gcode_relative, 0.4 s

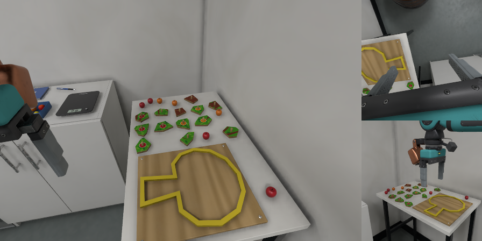R 576 4 283, 0 0 -100, 0 100 0, 110. Base. Camera 372 -193 483, 78 -17 -60, -24 -97 -4

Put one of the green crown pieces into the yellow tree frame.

G91 G1 X0.3 Y-0.2 Z-0.1
M100 (base) 54.9 69.1 -6.9
